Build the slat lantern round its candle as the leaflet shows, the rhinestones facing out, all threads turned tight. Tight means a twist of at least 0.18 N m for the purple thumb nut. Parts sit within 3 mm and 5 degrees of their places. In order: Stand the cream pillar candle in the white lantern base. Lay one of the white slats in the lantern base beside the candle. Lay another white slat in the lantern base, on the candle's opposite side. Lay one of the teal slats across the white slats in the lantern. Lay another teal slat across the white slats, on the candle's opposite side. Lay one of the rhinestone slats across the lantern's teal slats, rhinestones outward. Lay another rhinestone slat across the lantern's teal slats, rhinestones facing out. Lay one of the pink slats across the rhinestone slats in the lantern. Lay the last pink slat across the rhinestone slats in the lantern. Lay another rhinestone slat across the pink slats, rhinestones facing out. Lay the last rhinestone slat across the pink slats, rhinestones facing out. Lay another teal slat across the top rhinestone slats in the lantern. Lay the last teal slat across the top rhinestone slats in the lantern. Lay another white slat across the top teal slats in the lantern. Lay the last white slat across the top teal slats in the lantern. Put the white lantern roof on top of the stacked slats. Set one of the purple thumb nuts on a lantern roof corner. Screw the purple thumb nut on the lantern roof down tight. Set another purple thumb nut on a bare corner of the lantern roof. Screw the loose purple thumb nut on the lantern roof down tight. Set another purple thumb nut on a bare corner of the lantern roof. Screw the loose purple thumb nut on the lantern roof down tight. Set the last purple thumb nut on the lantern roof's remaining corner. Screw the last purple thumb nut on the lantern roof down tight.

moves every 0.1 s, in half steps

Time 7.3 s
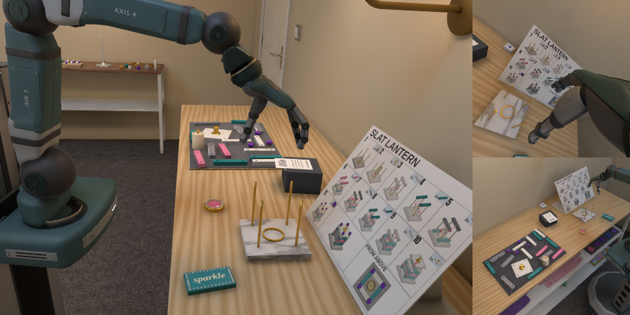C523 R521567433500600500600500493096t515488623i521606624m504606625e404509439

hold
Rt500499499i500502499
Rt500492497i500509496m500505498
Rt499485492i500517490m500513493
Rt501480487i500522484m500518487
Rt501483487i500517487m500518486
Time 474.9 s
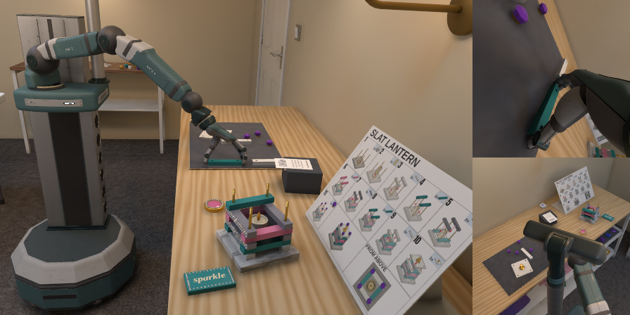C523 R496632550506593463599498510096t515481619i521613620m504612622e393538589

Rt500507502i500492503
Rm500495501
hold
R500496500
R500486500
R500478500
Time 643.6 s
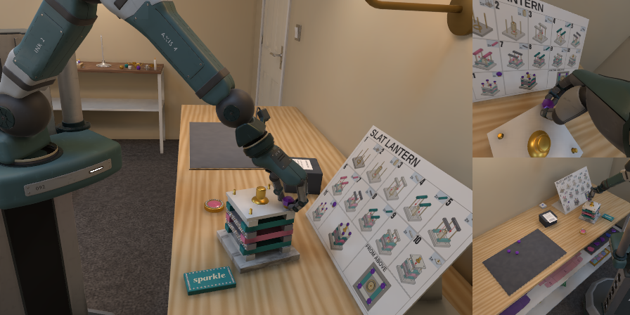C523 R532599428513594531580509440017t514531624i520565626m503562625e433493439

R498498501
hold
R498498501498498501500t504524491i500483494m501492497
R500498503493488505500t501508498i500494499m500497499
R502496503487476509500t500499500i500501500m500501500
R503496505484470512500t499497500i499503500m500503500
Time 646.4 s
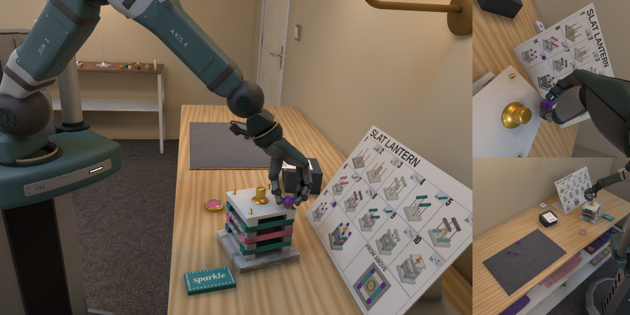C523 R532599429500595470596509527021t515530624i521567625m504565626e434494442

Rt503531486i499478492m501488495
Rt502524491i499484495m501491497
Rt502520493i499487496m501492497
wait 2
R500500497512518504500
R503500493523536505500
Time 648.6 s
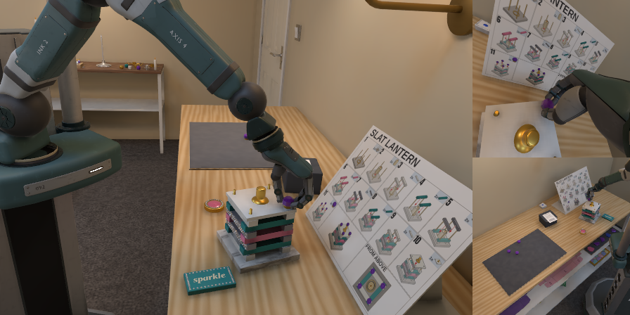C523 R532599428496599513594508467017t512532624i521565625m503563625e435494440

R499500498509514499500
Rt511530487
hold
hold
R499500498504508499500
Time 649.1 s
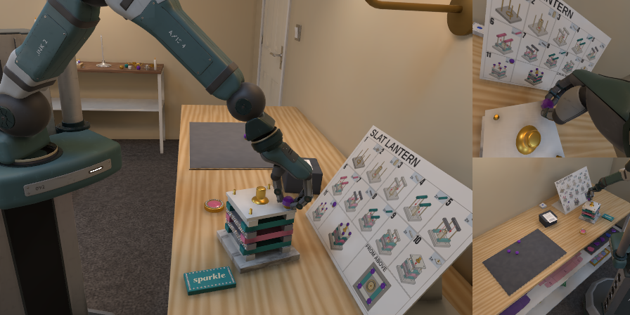C523 R532599428497599516592509463017t513532624i521565625m503563625e435494440

R499500498508514497500
R499500498509516496500
R499500498511518495500
R499500498511518495500
R499500498509516496500
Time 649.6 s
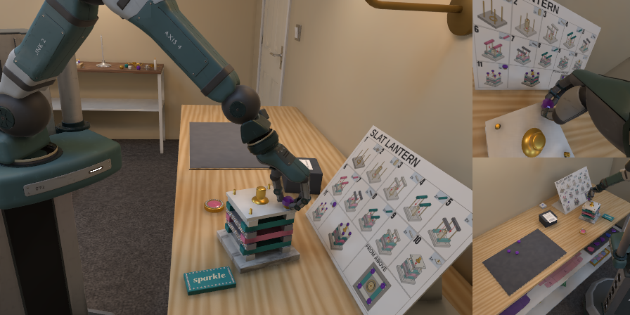C523 R532599428505597525586509450017t513532624i521565625m503563624e434494439

hold
R500500500502504499500
Rt511530486m501491497
hold
hold
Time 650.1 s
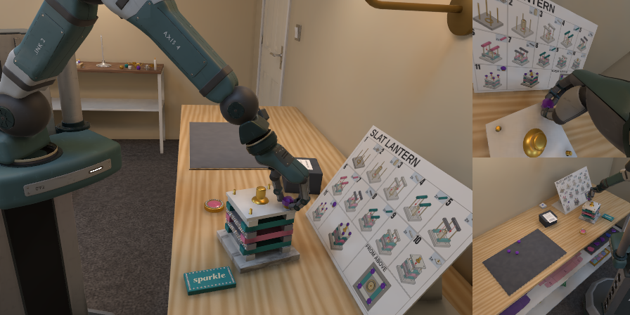C523 R532599428506596526585508448017t514532624i521565625m503563625e433493439

R500498500503506498500
R500500500508512497500
R499500498509516496500
R499500498508514494500
R500500500507510495500
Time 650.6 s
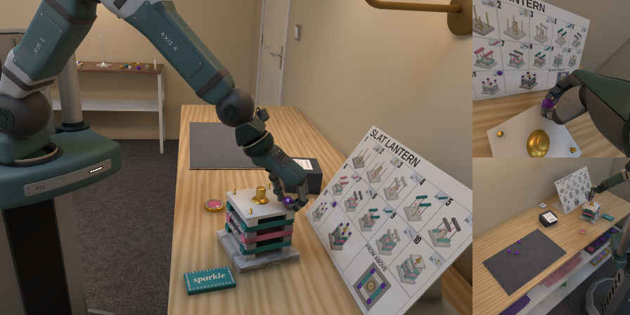C523 R532599428513594530580508441017t514532624i521565625m504563624e433493439

hold
hold
R504498502492488506500t509523491i499485495m501493498
R505498504485476510500t503508498i500495499m500498500
R505498504484472512500t500499500i500501500m500501500
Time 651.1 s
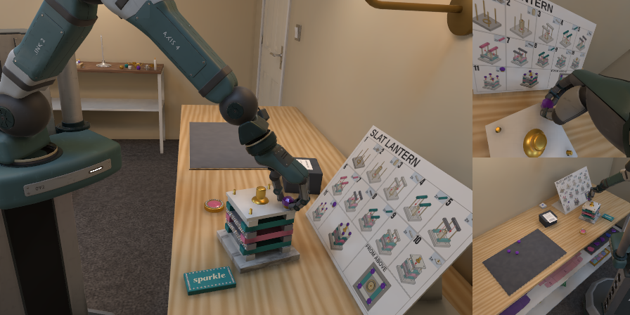C523 R532599428505597525586508449018t515531624i521565625m504563625e433493439

R503498505483470510500t499497500i500503500m500504500
R502498506481470508500t499496500i500505500m500506500
R502498506481468508500t500492500i500508500m500509500
R502500506476458507500i500506500m500506500
R502500506470448506500t501496500i500501500m500503500
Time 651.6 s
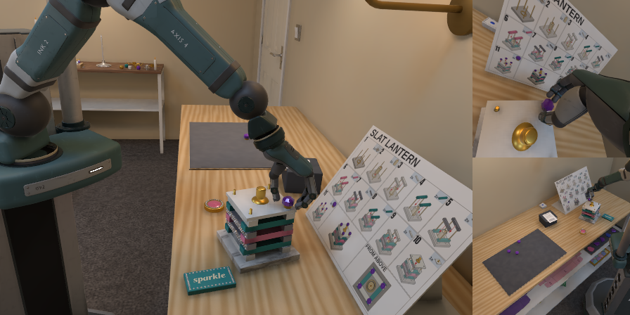C523 R532599428493600505597508479035t514523624i521574625m504572625e435494440

R500500507467444506500i500498500
R497500507467444502500
R497502507464444498500
R495502506464442494500
R495502506459442487500
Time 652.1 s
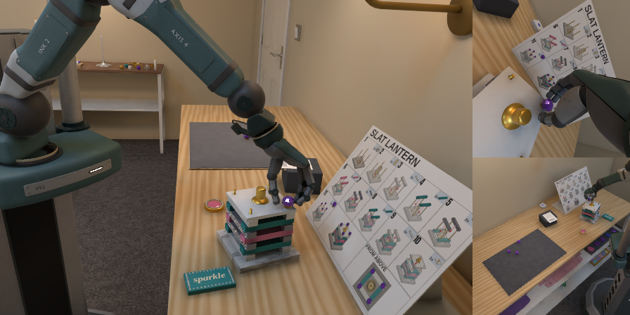C523 R532599428501595469595508529034t515522624i521572625m504572625e434494442

R495502506460446485500
R495502503473466490500
hold
hold
hold
R500500500500500500500t500504500i500495500m501496500
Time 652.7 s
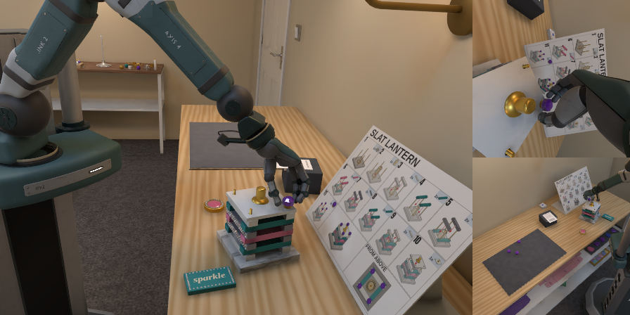C523 R532599429515588455588509547034t515522624i521571625m504572625e432492443

hold
Ri500495500
Rt500503500i501500500m500496500
Rt500503501i500501500m500496501
Rm500496501
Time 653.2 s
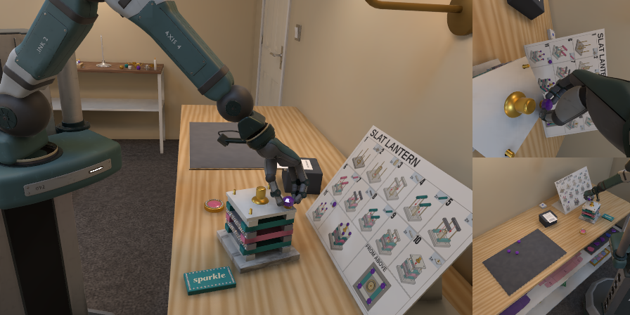C523 R532599429515588455588509547024t515528625i521569626m504566625e433492443

Rt500504500m500501500
Rt500506500
Rt500506500
Rt501511497i500492498m500494499
Rt502523491i499484495m500490497
Rt504532485i499477492m500487495
hold
Rm501488496
hold
Rt503532486
hold
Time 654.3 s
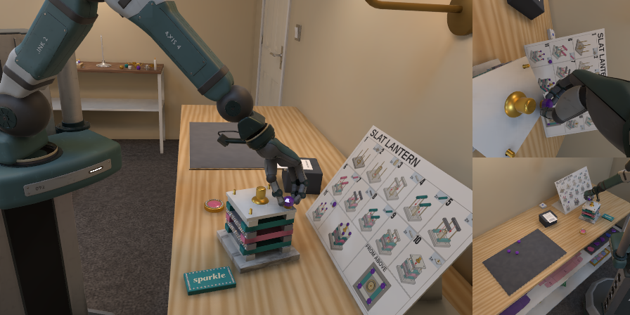C523 R532599429515588456588508547018t515532624i521566625m504564625e433492443

R500500500504504502500
R500500497508510504500
R500498497511514505500
R500498497512514506500
R500498497512514506500
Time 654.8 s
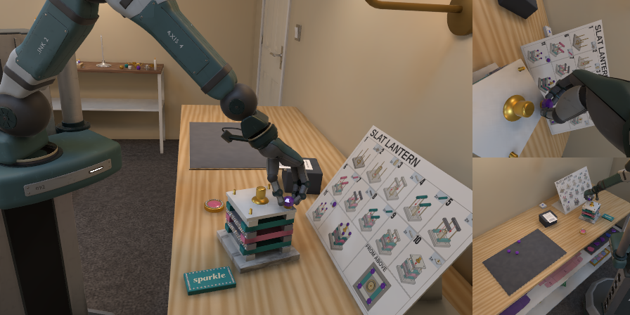C523 R532599429508592461592508539017t514532624i521566625m504564625e433493443

R502498499511514505500
R502498499511514505500
R500498497511516505500
R500498497511516505500
R500498497510514503500t507532485m500489495
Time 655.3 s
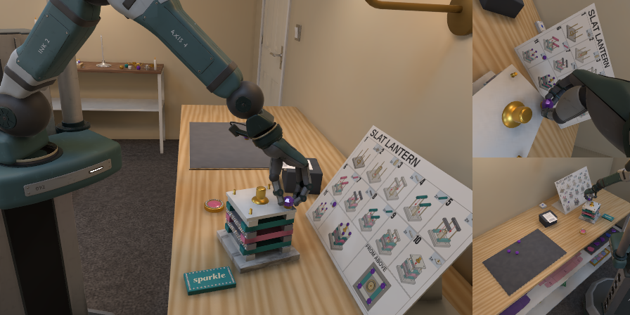C523 R532599429500595470596509527017t512532624i521565625m504563625e434494442

R500498497510514503500t507529487i499483494m500490495
R500498497510516503500t508532485i499481493m500489495
R500496497510516503500t509532485
R500496497508516501500
R502496496508516501500
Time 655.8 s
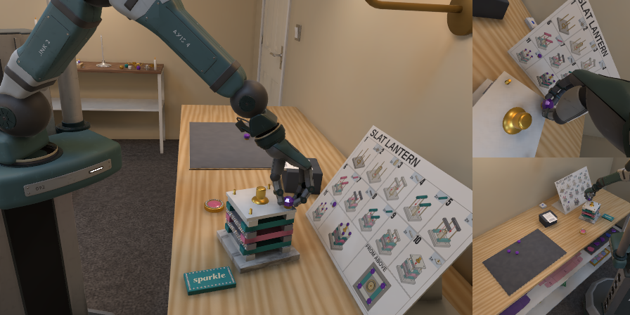C523 R532599429494598480599509515016t511532624i522565625m504563624e435494442

R502496496508516501500
R500496497508516501500t512532485
R499496496508516501500
R499496496507512500500
hold
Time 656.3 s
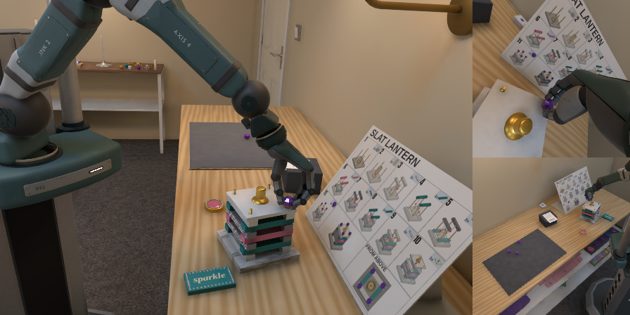C523 R532599429492599488600509503016t510532624i522564624m504563624e435495441

Rt514532485
hold
hold
R500496500493488500500t508517494i499491497m500495498
R498496501484476499500t499500500i500499500m500499500
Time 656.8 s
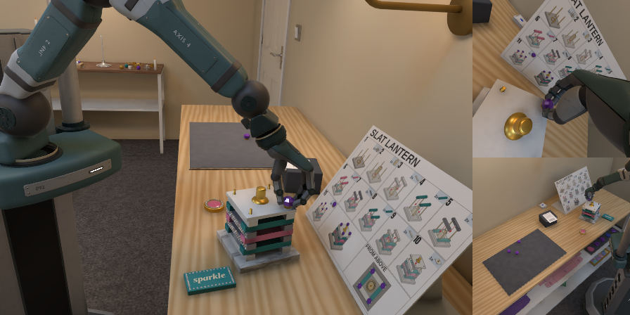C523 R532599429492599486599509505017t511532624i522564625m503563624e435495441

R497498502482472498500t499498500i500502500m500502500
R497498502482470498500t499497500i500504500m500505500
R497498502480470497500t501491500i500508500m500508500
R497500502478470493500t503490500i499509500m501508500
R495502503477468492500t504494500i499504500m501504500
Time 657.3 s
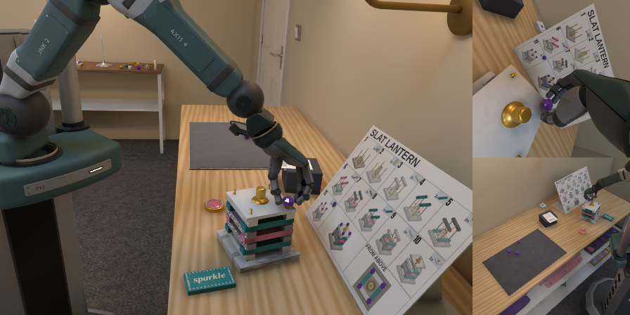C523 R532599429502594467595509531034t511523624i522573625m503571625e434493442

R495502503477468492500t503499500i500498500
R497502502485480493500t502501500
hold
hold
R502500499500500500500t501504500i500497500m500496500
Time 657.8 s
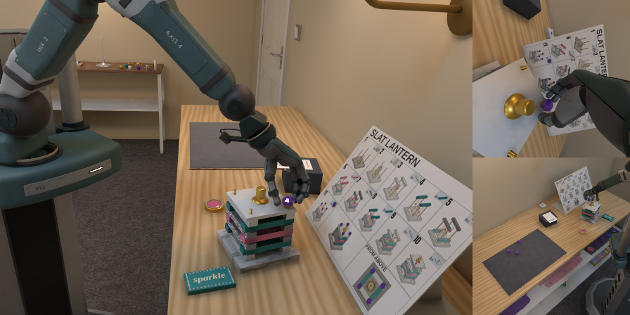C523 R532599429512590458590509544034t514522624i522571625m504572625e433493443

hold
Rt501504500i500497500
Rt500504500i500497500m500496500
Ri500497500
Rt500503500i500501500m500496500
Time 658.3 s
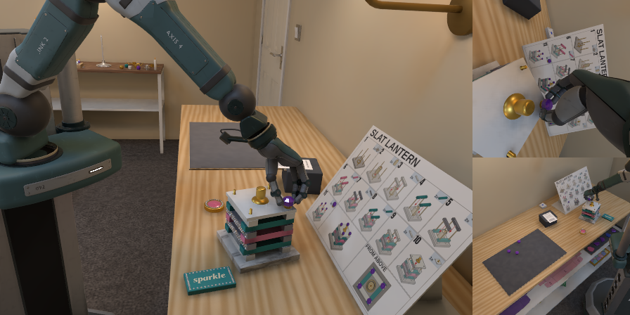C523 R532599429512590458590509544023t515528624i522568625m504566625e433493443

Rt500503500m500496500
Rt500504500m500501500
Rt500503499i499498500m500499500
Rt501513496i499491498m500495498
Rt502517494i499488497m500493497
Rt501514496i500491498m500494498
Rt501517495i500489497m500494498
Rt502520493i499487496m501493497
hold
Rt502521492i499487496m501491497
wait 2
R499498498505506504500
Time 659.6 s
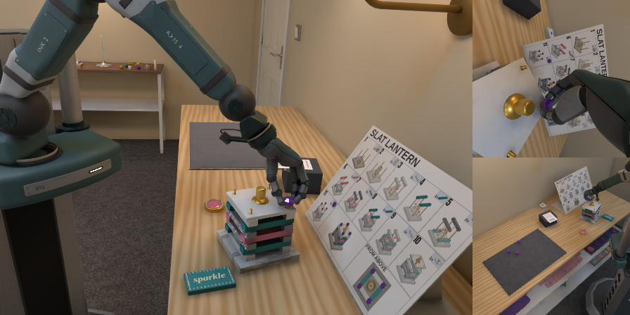C523 R532599429512590458590508544018t515531624i521566625m504564625e433493443

R500498497511512505500
R500500497511516505500t502523492i499486496
R500498497511516505500t502521493i499487496
R500498497511514505500
R502500496511514505500
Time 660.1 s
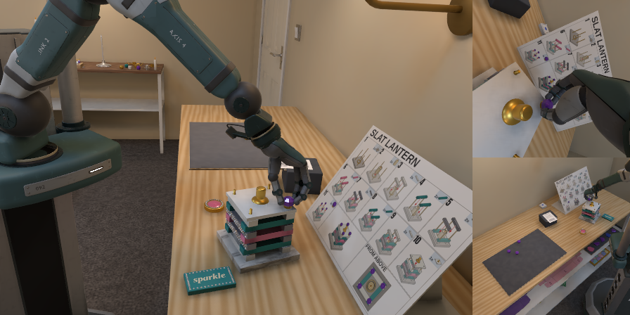C523 R532599429503594466594509533018t514531624i521565625m504564625e434493442

R500498497511516505500t504525490i499485495
R500498497510516503500t505528488i499483494m500490496
R500498497510514503500t506531487i499481494m500489496
R500498497510514503500t507531487
R502498496510516500500
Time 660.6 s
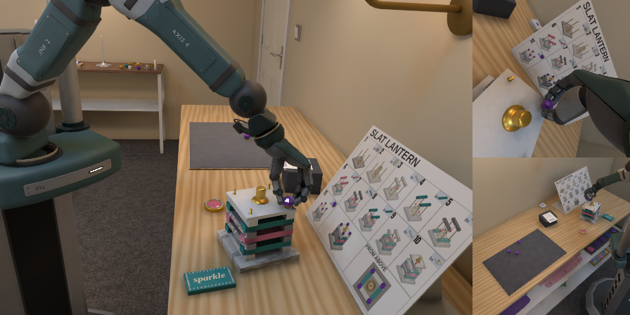C523 R532599429496597475597509520017t512531624i522564625m504563624e435494442

R499498496510516500500t509531486i498482493
R499498496508514501500
R499498496510514503500
R499498496510516503500
R499498496508516501500
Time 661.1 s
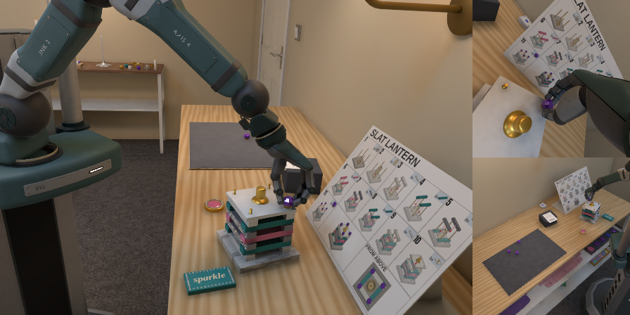C523 R532599429492599485599509507017t511532624i522564625m504563625e435495441

R499498496510516500500t511531486
R499498496507514500500
R499498496506508501500t513531487
hold
hold
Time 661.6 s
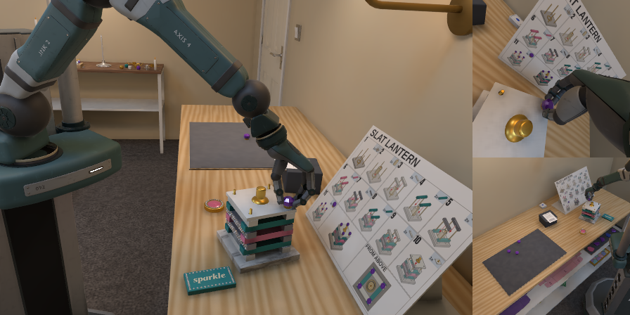C523 R532599429491599491600509499016t510532624i522564625m504563625e436495441

R499498498493488500500t511524491i499487495m500492497
R498498501484476499500t504508498i499495499m500497499
R498498501482472498500t499499500i500501500m500501500
R498498501483474497500t499497500i500503500m500503500
R498500501486478498500t499496500i500504500m500505500
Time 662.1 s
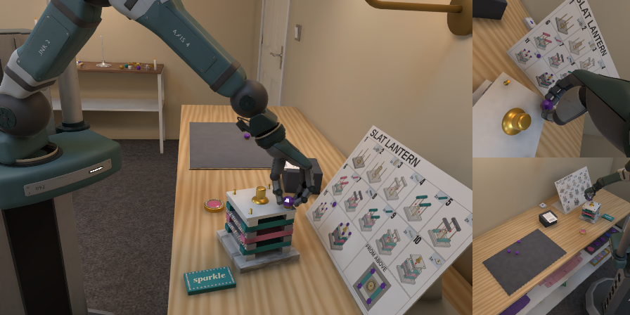C523 R532599429496597478598508517021t511529624i522566625m504564625e435494442

R498500501489484498500t502488500i500511500m500512500
R497500500494490499500t503490500i499509500m500508500
Rt504494500i499504500
hold
hold
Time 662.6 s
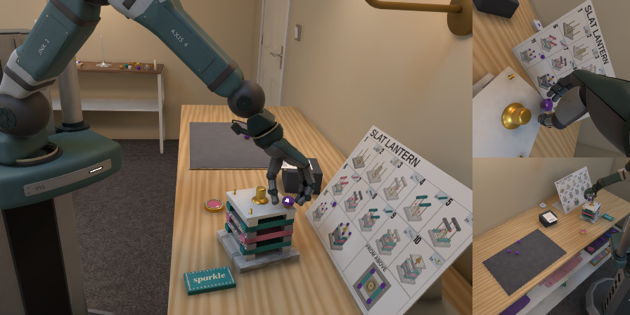C523 R532599428499596472597509524040t514519624i521575625m504574625e434494442

R498500504487480495500t501503500i500497500m501498500
R496502505473462490500t501507500m501499500
R495502503478472493500t501502500m500498500
R498500501492490499500t501507499i500496500m500498500
Rt500499500i500501500m500501500
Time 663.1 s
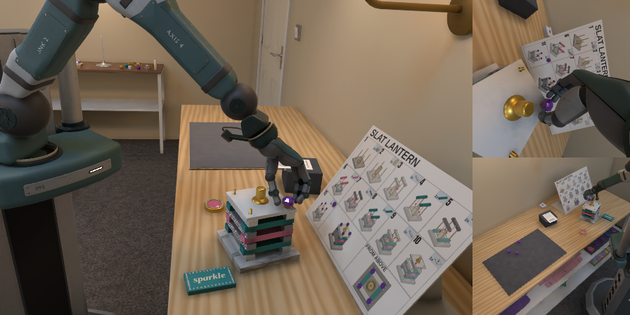C523 R532599429509591460591509541032t515524624i521571625m504572625e433493443

Rt500506499i500497499m500499500
Rt500502501i500496501m500496501
Ri500497501m500496501
Rt500501501i500497501m500496501
Rt500503500i500500499m500494500
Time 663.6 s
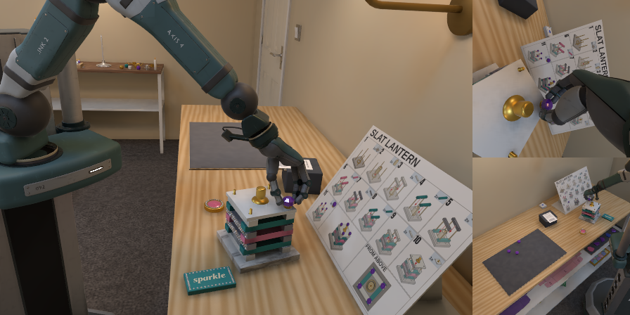C523 R532599429509591460591509541025t515528624i521568626m504568626e433493443

Rt500504500m500494500
Rt500504500m500494500
Rt500505499i500496500m500497499
Rt501517494i500488497m500493496
Rt503528488i499481494m500489494
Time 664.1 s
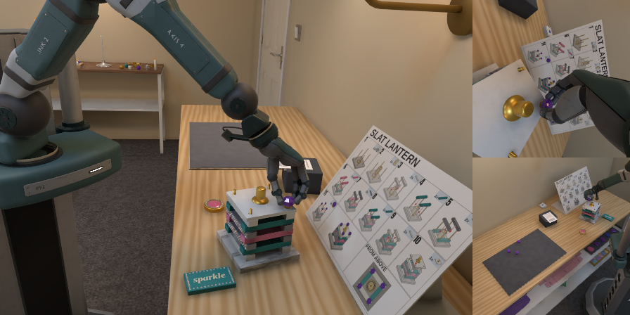C523 R532599429509591460591509541019t516531624i521566625m504564626e433493443

Rt503528488i499482494
Rt502521492i499487496m501492496
Rm501492497
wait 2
R500500497504506502500t502522492i499486496
R500500497510512503500t502521492i499487496
R502498496511516505500
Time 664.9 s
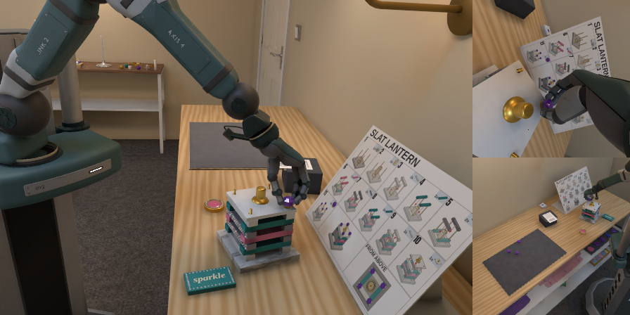C523 R532599429506593463593508537018t515532624i521565625m503564625e433493443

R502498496511516505500t503524491i499485495m501490496
R502498496511514505500t504527489i499483495
R500498497510514503500t505530487i499481493m501489495
R500498497511516502500
R502498496511516502500
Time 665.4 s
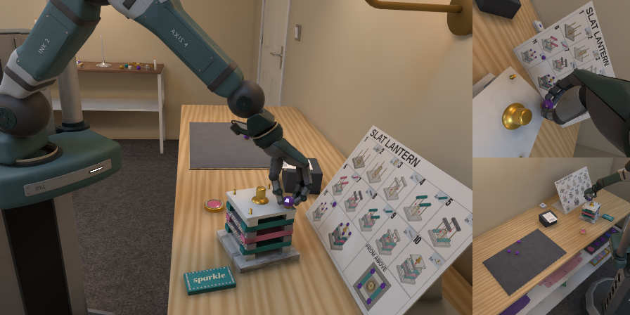C523 R532599429499596472597508524017t513531624i522564624m504563625e434494442

R501498494510514503500i498483494
R499498496510514503500
R499498496510516503500
R501498494510516500500t509531486m501490496
R499498496510516500500
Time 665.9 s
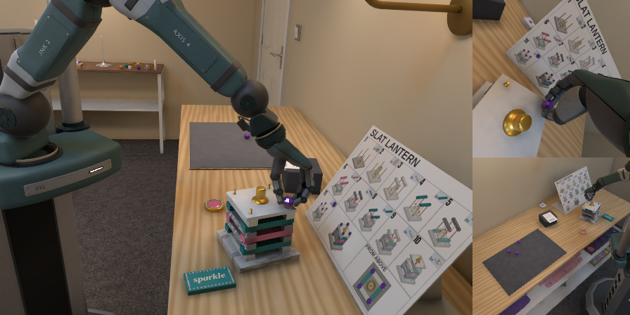C523 R532599429494598482599509512017t511531624i521564624m504563624e435495441

R499498496508516501500
R501498494508514501500
R499498496508516501500
R499498496510516500500t512531486
R499498496510516500500
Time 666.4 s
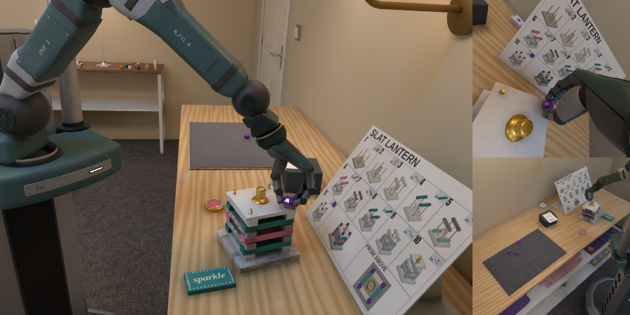C523 R532599429491599491600508499017t510532624i521564624m505564625e435495441

R499498496508516501500
R499498496507514500500
R499498496504510499500t514531486
hold
hold
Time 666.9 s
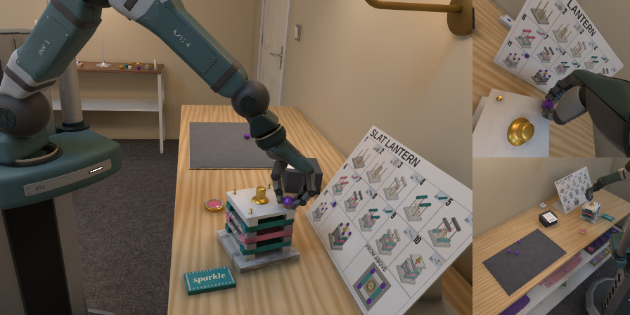C523 R532599429491600497599508490017t511532624i521564624m505564625e435495441

R500498497503506500500
R500498497507514500500t515531486
R499498496510516500500
R499498496509514499500
R499498498504510499500
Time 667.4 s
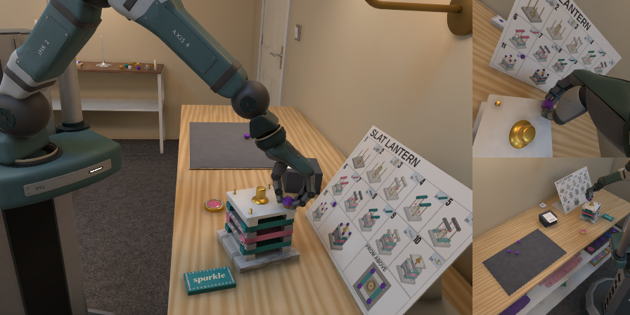C523 R532599428492600503598508481017t512532624i521564625m505564625e435495440

hold
hold
R499498498504506499500t515532485i499482493m500490497
R500500497507512500500
R500500497507514500500
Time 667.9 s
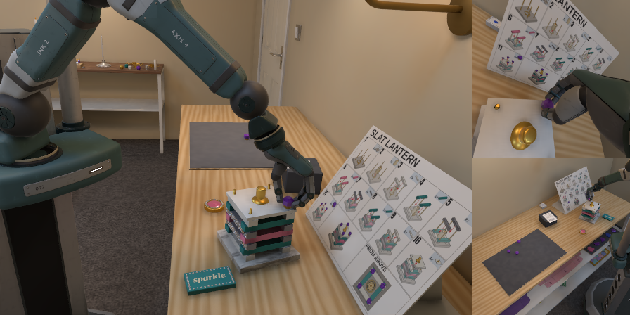C523 R532599428493600507597508477017t514532624i521564625m504563625e435495440

R499498498509514499500
R499498498508514497500
R499500498508514497500
R499498498509514499500
R499498498507512500500
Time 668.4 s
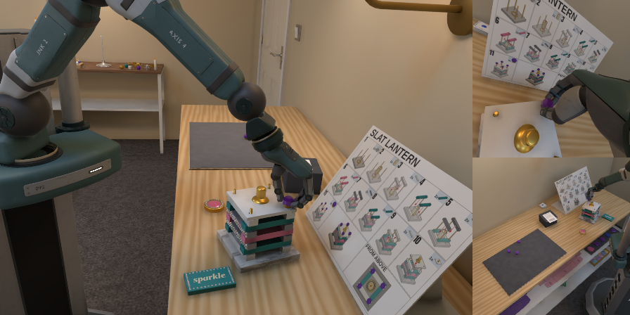C523 R532599428496599514594508466017t515532624i521565625m504563625e435494440

R499498498504508499500
hold
hold
R499498498504508499500
R498498497508514497500
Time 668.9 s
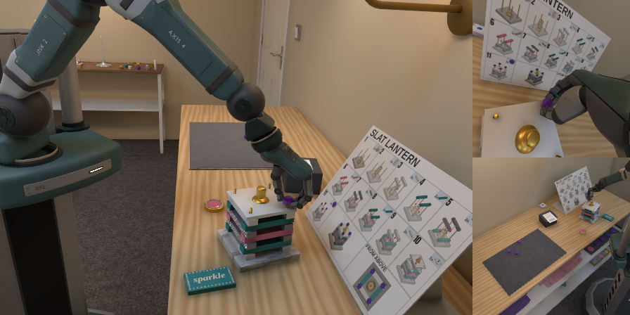C523 R532599428498599517592508462017t516532624i521565625m504563625e434494440

R498500497509516496500
R500498497509516496500
R500498497509516496500
R499498496509516496500
R498498497509516496500
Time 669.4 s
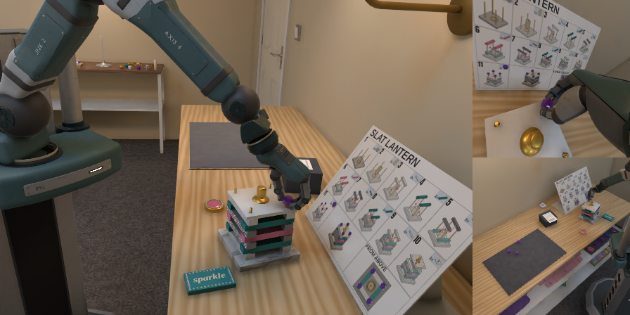C523 R532599428505597524586508450017t516532624i521565625m504563625e433493440

R498498497509516496500
hold
Rt511531485i499480492m500492497
R500498500502502499500
hold
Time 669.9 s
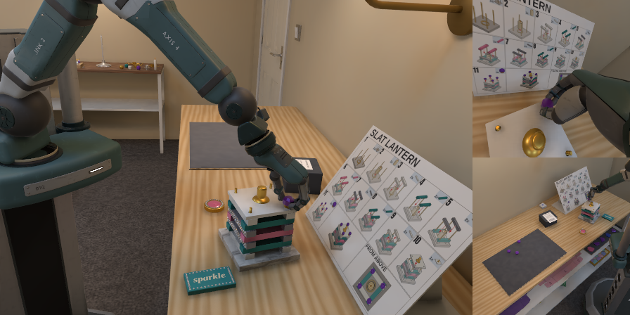C523 R532599428509596528583508445017t516532624i520565625m504563625e433493439

hold
R499498498501502502500t508524491i500485495m500494499
Rt503508498i500495499m500498500
Rt500499500i500501500m500501500
Rt500497500i499503500m500503500
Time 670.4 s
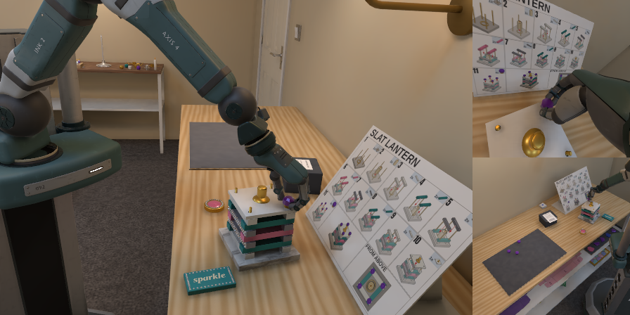C523 R532599428509596528583508445019t516530624i521566625m503564625e433493439

R500500500t500496500i499505500m500505500
Rt500491500i500508500m500508500
Ri501505500m501506500
Rt500496500i501500500m501503500
hold
